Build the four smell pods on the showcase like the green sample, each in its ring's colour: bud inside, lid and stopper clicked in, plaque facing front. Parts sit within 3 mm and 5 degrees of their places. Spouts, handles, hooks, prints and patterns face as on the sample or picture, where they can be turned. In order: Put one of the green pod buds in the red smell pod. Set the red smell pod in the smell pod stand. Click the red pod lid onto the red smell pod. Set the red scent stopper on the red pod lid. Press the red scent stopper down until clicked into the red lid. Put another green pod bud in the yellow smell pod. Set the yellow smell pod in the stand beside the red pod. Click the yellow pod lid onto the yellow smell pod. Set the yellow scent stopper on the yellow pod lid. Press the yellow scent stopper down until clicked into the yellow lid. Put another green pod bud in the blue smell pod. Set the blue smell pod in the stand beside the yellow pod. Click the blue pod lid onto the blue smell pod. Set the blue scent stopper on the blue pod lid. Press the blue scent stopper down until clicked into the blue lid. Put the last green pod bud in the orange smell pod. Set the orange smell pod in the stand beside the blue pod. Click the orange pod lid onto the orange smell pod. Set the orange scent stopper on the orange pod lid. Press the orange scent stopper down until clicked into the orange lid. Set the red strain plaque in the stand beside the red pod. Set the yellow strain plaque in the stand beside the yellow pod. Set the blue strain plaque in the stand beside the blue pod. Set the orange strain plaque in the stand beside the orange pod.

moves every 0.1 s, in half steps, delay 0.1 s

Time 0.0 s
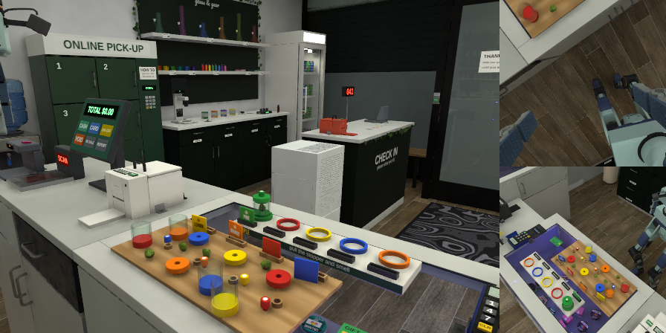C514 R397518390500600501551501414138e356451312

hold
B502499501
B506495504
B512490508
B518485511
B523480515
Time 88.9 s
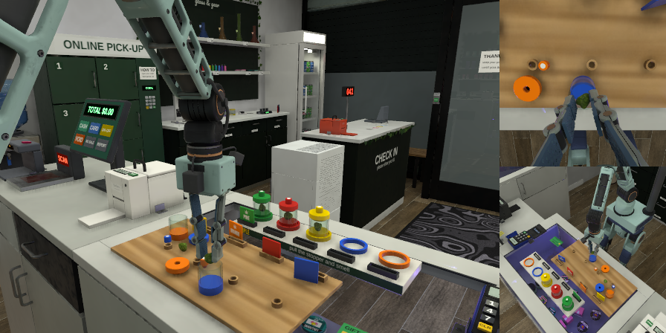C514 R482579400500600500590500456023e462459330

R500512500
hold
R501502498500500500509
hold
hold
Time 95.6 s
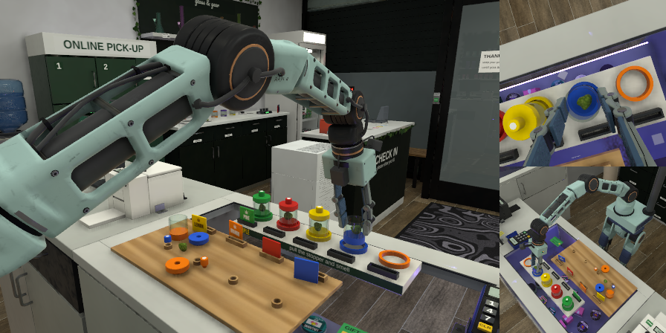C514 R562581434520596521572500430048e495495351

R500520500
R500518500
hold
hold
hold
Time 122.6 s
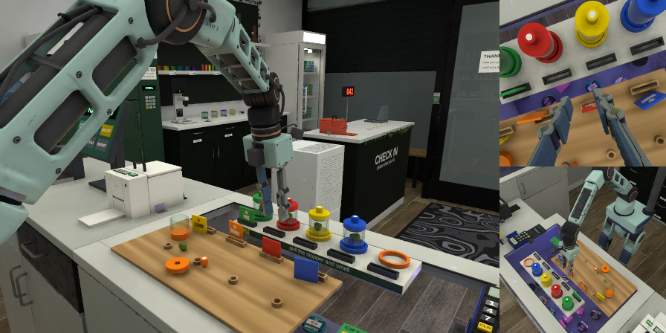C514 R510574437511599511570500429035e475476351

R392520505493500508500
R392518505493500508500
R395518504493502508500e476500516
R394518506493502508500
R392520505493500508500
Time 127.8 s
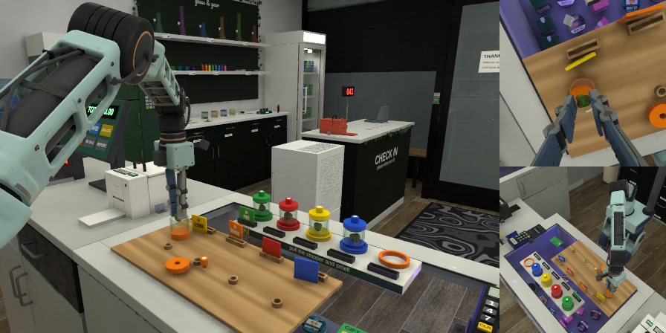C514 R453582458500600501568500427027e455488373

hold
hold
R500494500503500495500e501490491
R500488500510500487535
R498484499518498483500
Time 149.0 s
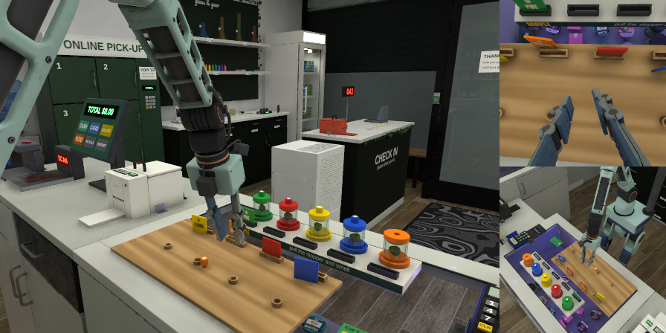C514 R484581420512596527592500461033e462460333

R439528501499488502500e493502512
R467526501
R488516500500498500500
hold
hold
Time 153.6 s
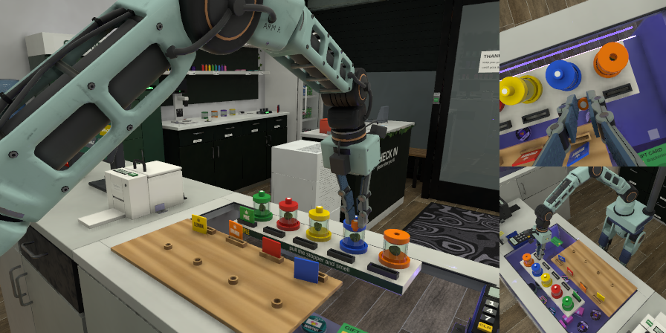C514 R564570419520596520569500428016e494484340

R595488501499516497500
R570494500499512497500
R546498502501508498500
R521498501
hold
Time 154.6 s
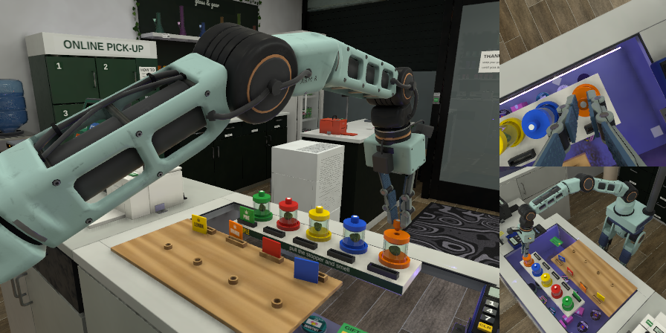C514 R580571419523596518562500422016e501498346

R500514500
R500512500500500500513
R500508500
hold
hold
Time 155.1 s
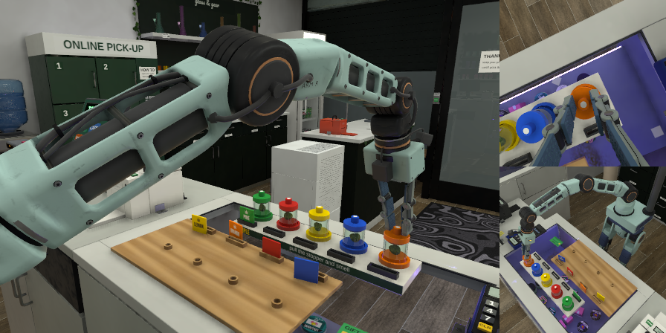C514 R580574419523596518562500422029e501499346

R500498500
R500488500
R500478500
R502478504501500498500
R506484506
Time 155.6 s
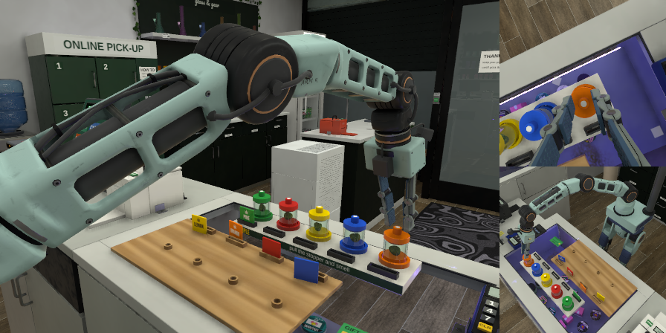C514 R581571419523596518562500422029e501498346

R507492504
hold
hold
R500500500500500500471
hold
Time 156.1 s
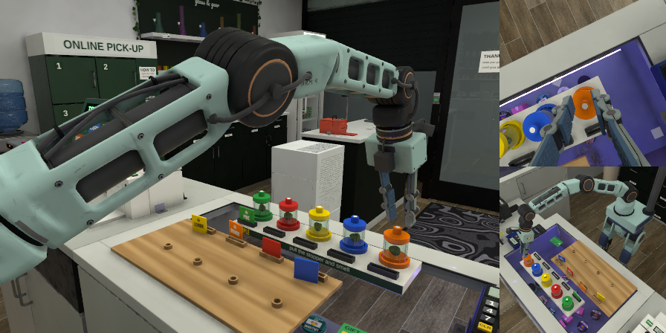C514 R581570420524595518562500422028e501499347

hold
hold
hold
hold
hold
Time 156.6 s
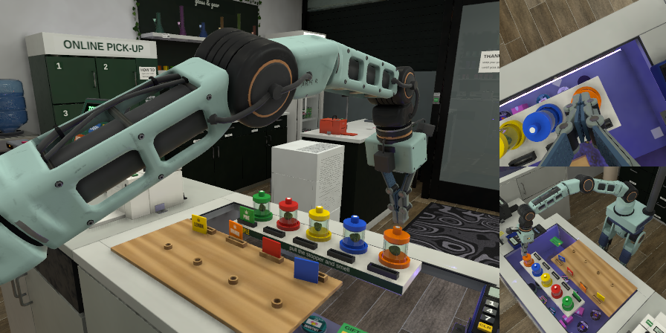C514 R581570420523595518562500422000e501499347

R500506500
R500514500
R500518500
R500518500
R498522499
R500534500
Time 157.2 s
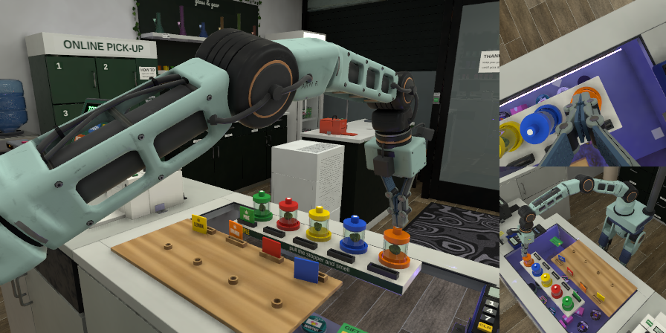C514 R581572420524595519562500422000e501499346

R500544500
R500554500
R500562500
R500568500
hold
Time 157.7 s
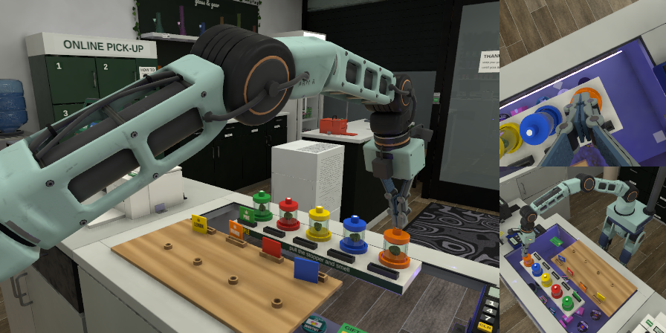C514 R581572420526595520562500422000e501499346

hold
R500556500
R500542500
R500522500
R500504500
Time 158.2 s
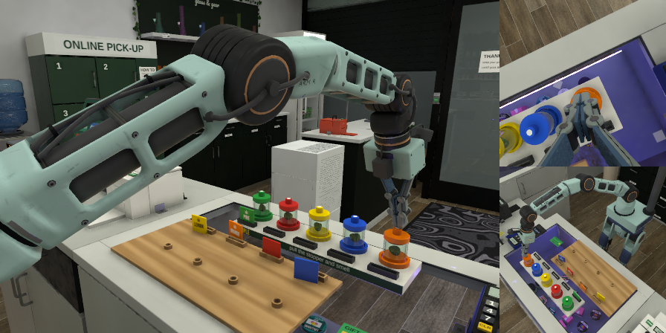C514 R581572420524595519562500422000e501499346

R500492500
R500482500499500502523
R500482500500500500500
hold
hold
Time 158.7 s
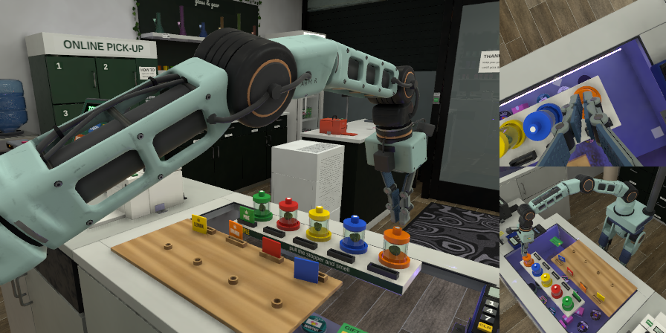C514 R581569420523596518562500422012e501499347

hold
hold
R501502498
R498510496
R494518494
R495520497
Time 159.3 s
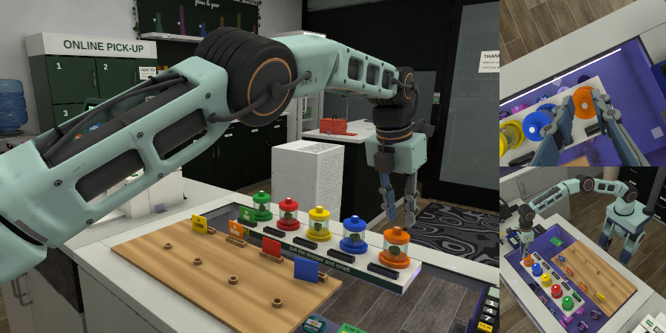C514 R581570420523596518562500422029e501499346

R498520499
hold
R500506500
hold
R500500500500500500479
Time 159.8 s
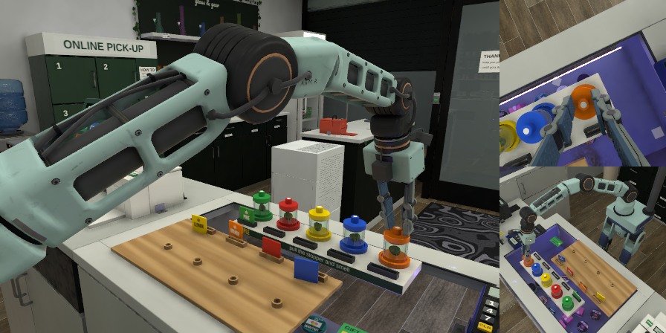C514 R580574419523595518562500422029e501498346

R500500500
hold
hold
hold
hold
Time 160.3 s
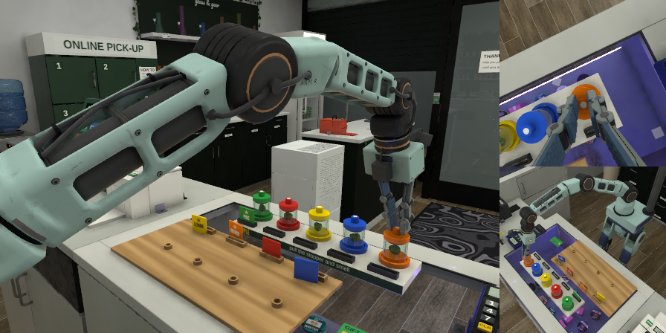C514 R580574419523595518562500422016e501498346

R500498500
R500494500
R500494500
R500496500
hold
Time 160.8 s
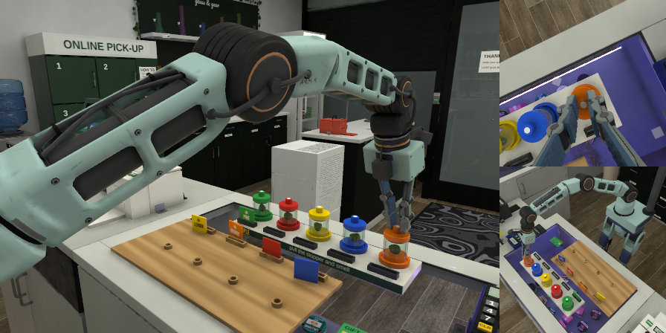C514 R580573419523596518562500422016e501498346

hold
R500502500
R500506500500500500516
hold
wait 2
R500498500
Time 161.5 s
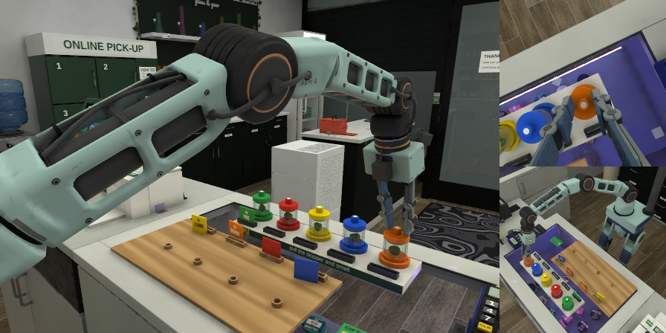C514 R581574419523595518562500422032e501498346

R500486500
R495474501500496500500
R475470506500484500500
R454478507497466501500e495468474
R443488510497442501500e502472466
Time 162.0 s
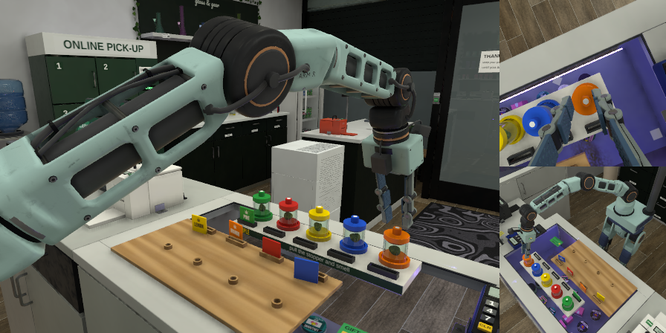C514 R577569420522596520568500427032e500493343

R439496512498422503534
R439504512495412504500
R440506511496412502500
R440508511496412502500
R441510509495414501500
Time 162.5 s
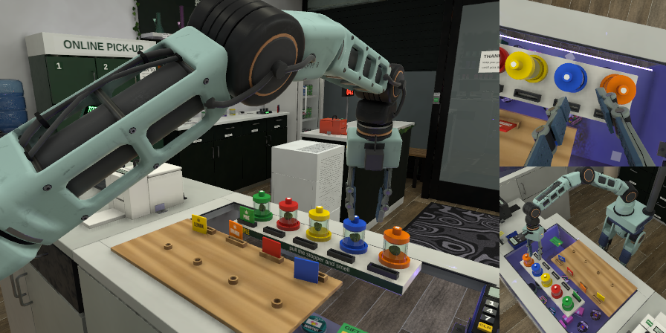C514 R562569422505596526599499485051e502492338

R442512512496412500500
R442510512496412500500
R441508509496412500500
R441510509497414498500
R440512511498412496500
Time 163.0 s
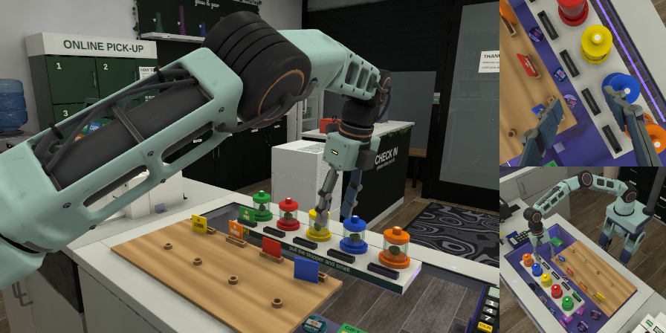C514 R545571425485598516573500568066e503499343

R441510509498410496500
R444510508498412496500
R443510510499414497500e490510524
R443512510499414497500e490508520
R444512508500412496500e490502520
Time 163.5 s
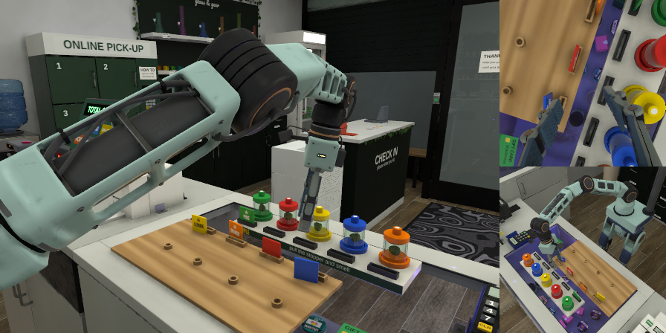C514 R529574428482598500499499600066e500502350

R443514510500412496500
R445514509502414497500
R455516508502426497500
R469516505501444498500
R482510503500468500500
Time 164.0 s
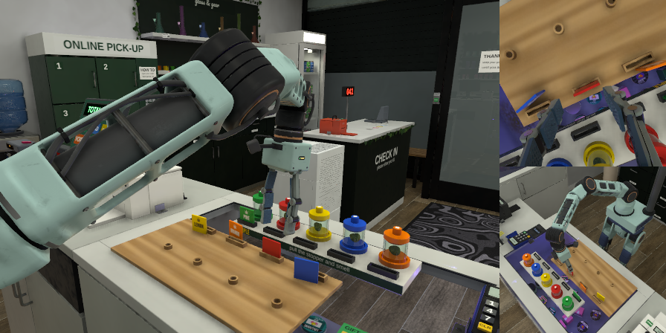C514 R516578430489599491434500576066e498500352

R495504501
hold
hold
R499512497
R498524496
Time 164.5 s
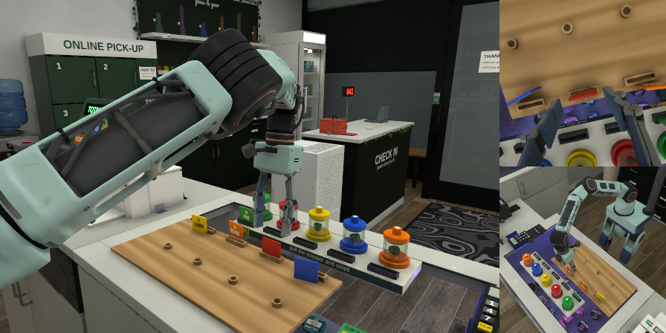C514 R514580430491599489424500566066e497501353

R499536497502502501500
R500542500
R501536498
R500524500
hold
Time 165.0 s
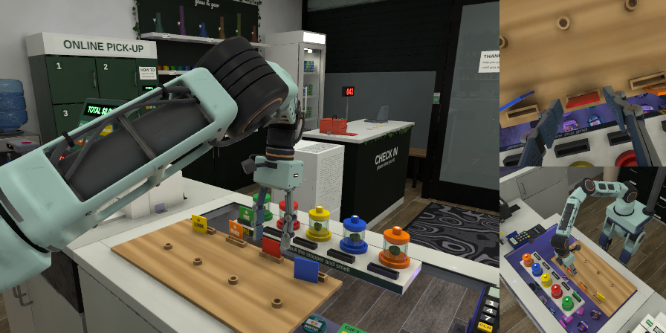C514 R513589429490599490425499566066e499503352

R500504500
hold
R500500500501500498479
hold
hold
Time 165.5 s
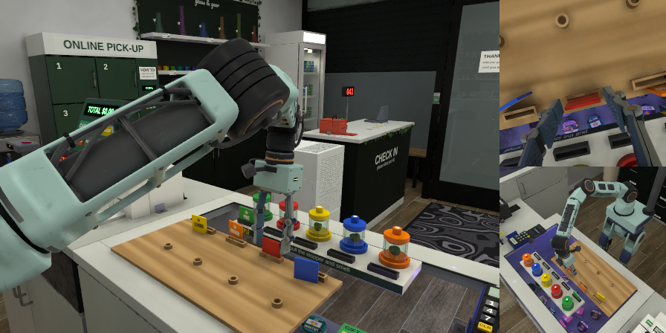C514 R513590429491599490425499566057e499503352

hold
hold
hold
R500500500499500502494
hold
hold
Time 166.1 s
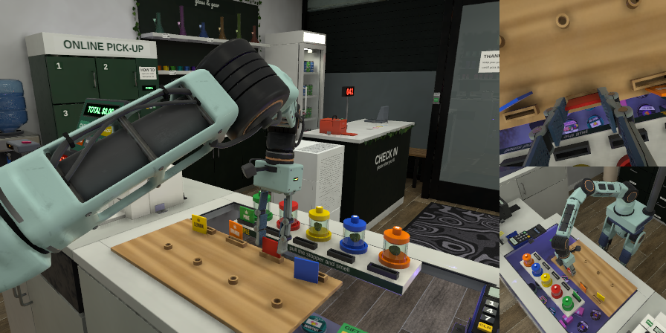C514 R514590429490599490425499566050e499503352

hold
hold
R500488500
R500476500500502500500
R501470503501508498500
R500474507500516500500
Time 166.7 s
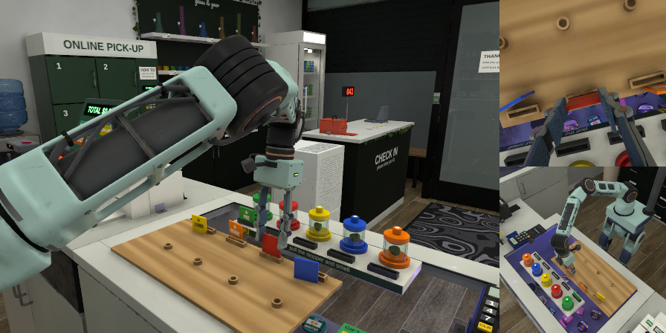C514 R513586430490599491427499568050e499501352

R502478513500542500500
R501484517500570500500
R502488520500580500500e497496501
R502490520500582500500e499496502
R501492522500582500500
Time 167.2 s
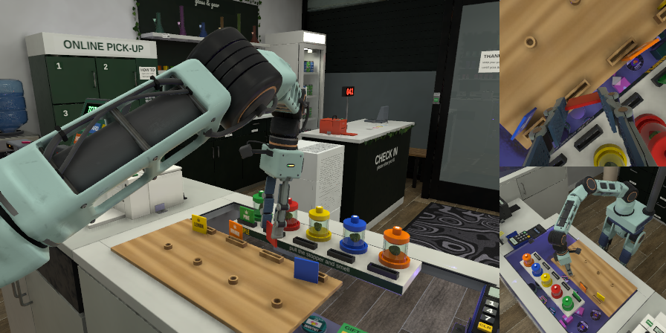C514 R514581434486599497478500598050e497500353

R501492522500582500500
R501492522500582500500
R501494522500582500500
R503496523500584500500
R503496523500584500500
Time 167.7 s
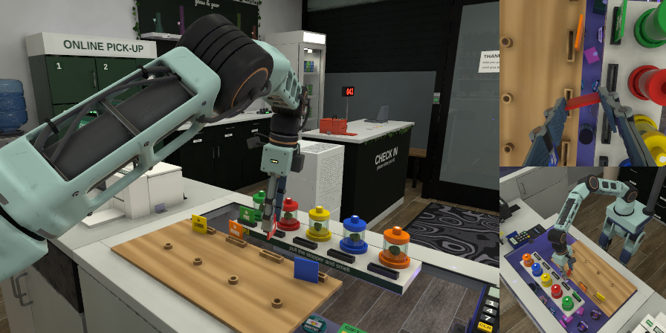C514 R514579440488599507553500585050e494495353

R503496523500584500500
R504494521500582500500
R502496520500582500500
R503496523500584500500e477488514
R503496523500582500500e477494519
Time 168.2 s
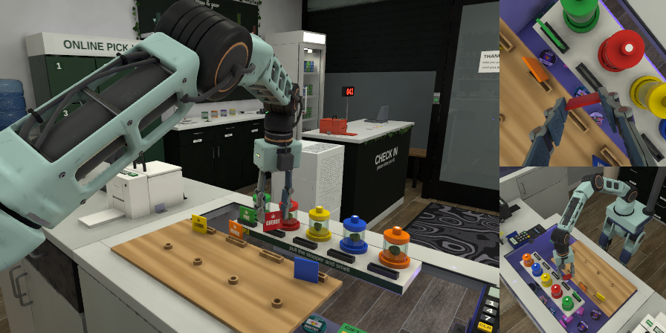C514 R515578446497599513597500523050e488491356

R503498523500582500500e472496523
R502498520500582500500e470500526
R504496521501584498500e471502529
R504500521501578498500
R503504518500570500500
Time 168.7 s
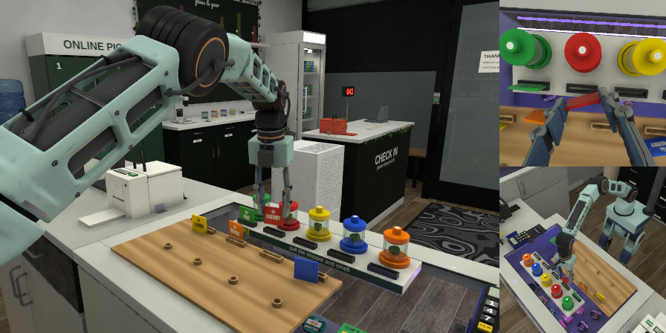C514 R516578452507599512586500449050e480492363

R501504510500542500500
R501500503500516500500
hold
hold
R500514500
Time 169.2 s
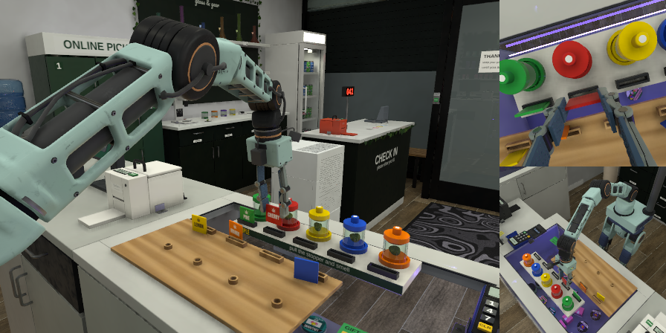C514 R516578453509599511575500433050e478493366

R500524500500498500500
R500528500
R500522500
R499520497
R501516498
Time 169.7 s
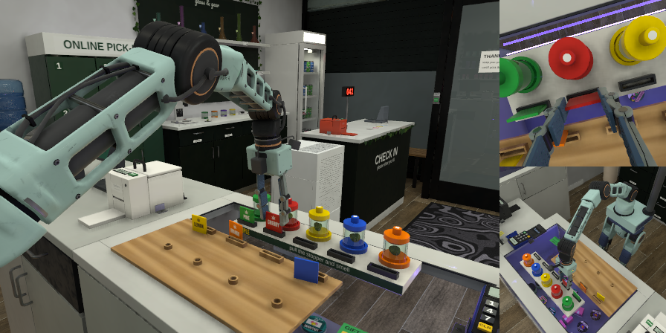C514 R516584454509599511575500434050e479494366

R500510500
hold
hold
hold
R500500500500500500515
hold
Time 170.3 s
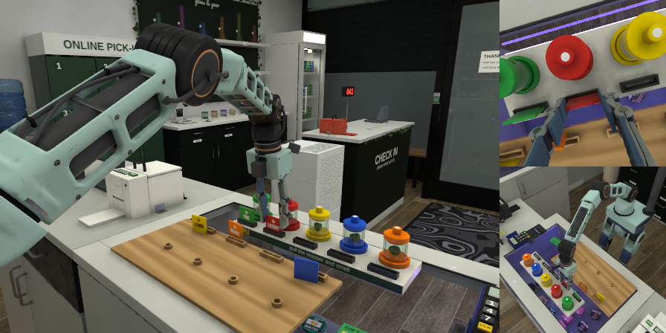C514 R516585454509599511575500434050e479495366

hold
hold
R500498500
R500484500
R497468501
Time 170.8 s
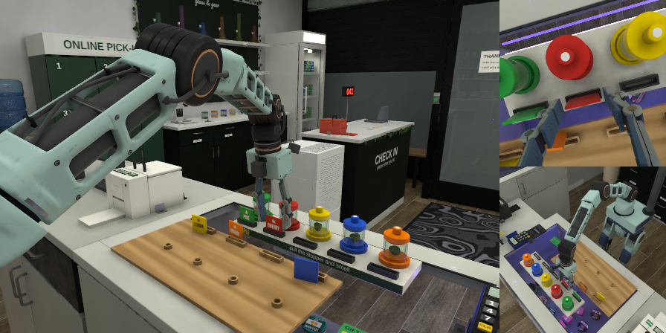C514 R516585453509599511575500434065e479495366

R482456503
R460456508501498498500
R430470516505494496500
R406484520506492494500
R397496520507492492500
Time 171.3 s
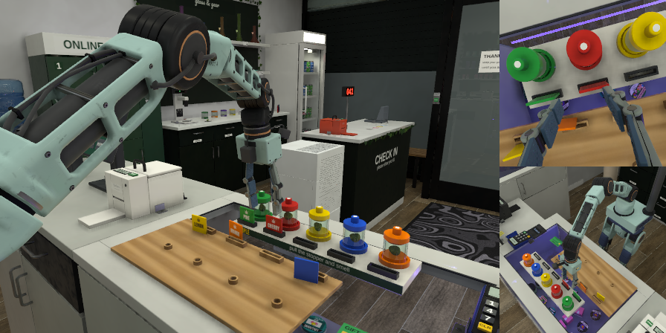C514 R507576455510599513577501436065e474488365

R396504521507492492500
R396508521508494495500
R399508521507494497500
R403510521507492497500
R414512518505492496500e466492505
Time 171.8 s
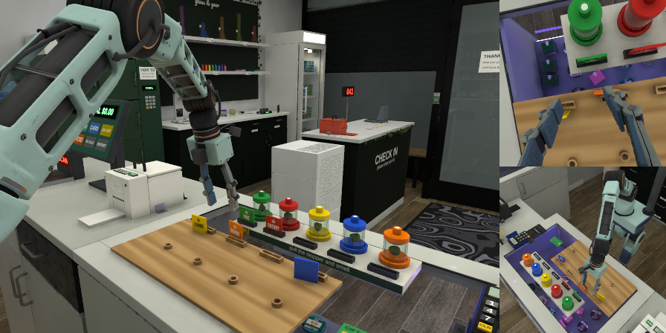C514 R477577462515597520581500441065e457479365

R438514514505494496500e475498506
R464514509
R486510501
hold
hold
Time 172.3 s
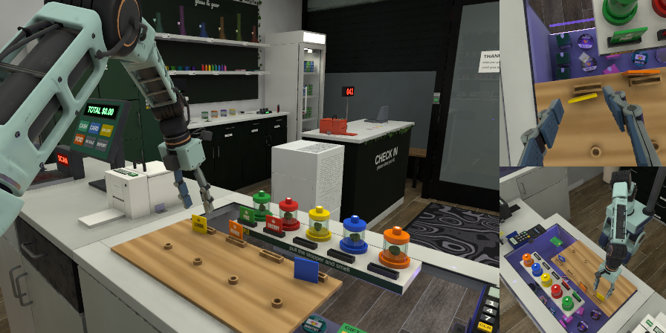C514 R465580464517596524583499444065e453479366

hold
R502510504
R501524505502500501500
R500536504
R499538502
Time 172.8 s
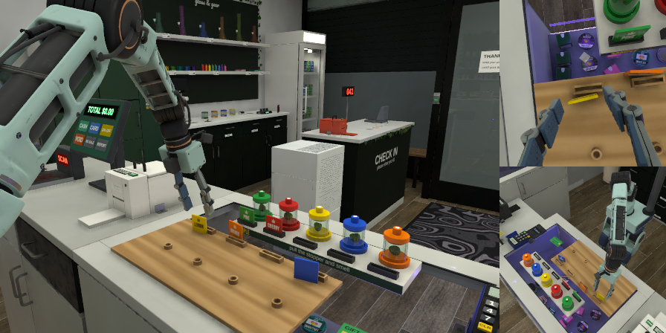C514 R465583465516596524583500444065e454481368

R500534500
R500524500
R500510500
hold
hold
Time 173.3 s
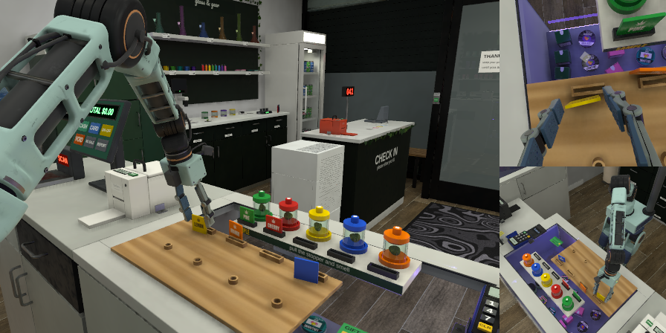C514 R465590465516596524583500444065e454483369

R500500500500500500480
hold
hold
hold
hold
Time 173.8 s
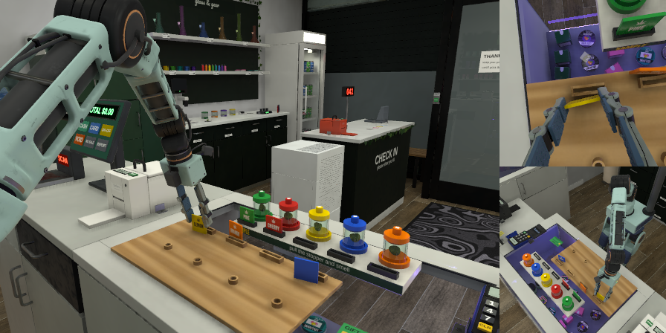C514 R465590465516596524583500444050e454483369

hold
R500500500500500500494
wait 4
R500488500
R501476498
R505462499
R514456497500502500500
R536450487500504500500
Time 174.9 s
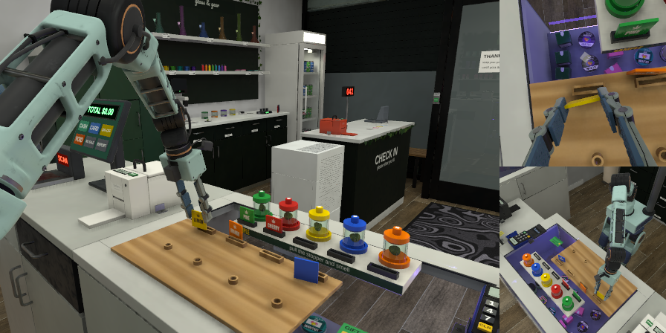C514 R466584465516596524583500444050e454480367

R559450475500504500500
R578460468500504500500
R590474463500504500500
R594486464500506500500
R594490464
